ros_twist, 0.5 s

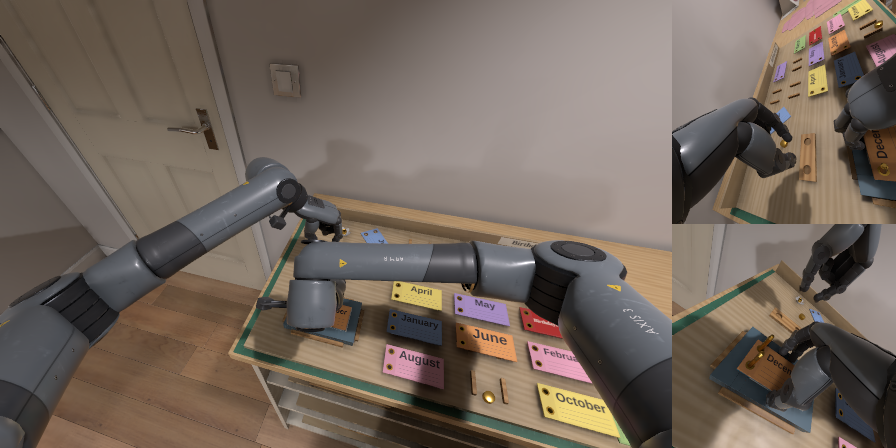R 466 41 46, -1 1 -100, 97 -23 -1, 60, tips 16 8 124, 27 85 124, 6 84 124, -13 42 57. L 602 44 123, 0 0 -100, -28 96 0, 7, tips 17 -29 123, 25 -63 125, 6 -44 75, -13 -40 67. Base. Camera 132 2 623, 73 2 -68, 3 -100 0

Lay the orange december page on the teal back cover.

right_twist: {linear: {x: 0.003, y: -0.028, z: 0.030}, angular: {x: 0.00, y: 0.00, z: 0.00}}
right_gripper: {position: 0.066}
right_thumb: {thumb_x: 0.000, thumb_y: 0.000, thumb_z: 0.000}
right_index: {index_x: 0.001, index_y: 0.001, index_z: 0.000}
right_middle: {middle_x: 0.000, middle_y: 0.004, middle_z: 0.000}
right_ring: {ring_x: 0.000, ring_y: -0.001, ring_z: 0.002}
left_twist: {linear: {x: 0.000, y: 0.000, z: 0.000}, angular: {x: 0.00, y: 0.00, z: 0.00}}
left_gripper: {position: 0.008}
left_thumb: {thumb_x: 0.000, thumb_y: 0.000, thumb_z: 0.000}
left_index: {index_x: 0.000, index_y: 0.000, index_z: 0.000}
left_middle: {middle_x: 0.000, middle_y: 0.000, middle_z: 0.000}
left_ring: {ring_x: 0.000, ring_y: 0.000, ring_z: 0.000}
cmd_vel: {linear: {x: 0.000, y: 0.000}, angular: {z: 0.000}}
